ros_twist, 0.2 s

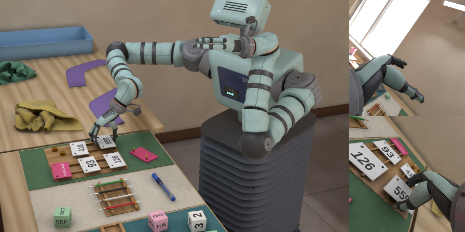R 552 -257 26, 0 0 -100, 93 -38 0, 51, tips 13 7 105, 18 71 105, 3 71 106. L 458 76 449, 52 -85 -1, -84 -51 -20, 81, tips 13 10 103, 18 -89 104, 3 -89 105. Base. Camera 1491 948 868, -66 -61 -44, -70 72 4

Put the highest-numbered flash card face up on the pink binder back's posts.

right_twist: {linear: {x: -0.016, y: 0.038, z: 0.081}, angular: {x: 0.01, y: -0.17, z: 0.11}}
right_gripper: {position: 0.036}
right_thumb: {thumb_x: 0.000, thumb_y: 0.000, thumb_z: 0.000}
right_index: {index_x: 0.000, index_y: 0.000, index_z: 0.000}
right_middle: {middle_x: 0.000, middle_y: 0.000, middle_z: 0.000}
left_twist: {linear: {x: 0.000, y: 0.000, z: 0.000}, angular: {x: 0.00, y: 0.00, z: 0.00}}
left_gripper: {position: 0.081}
left_thumb: {thumb_x: 0.000, thumb_y: 0.000, thumb_z: 0.000}
left_index: {index_x: 0.000, index_y: 0.000, index_z: 0.000}
left_middle: {middle_x: 0.000, middle_y: 0.000, middle_z: 0.000}
cmd_vel: {linear: {x: 0.000, y: 0.000}, angular: {z: 0.00}}
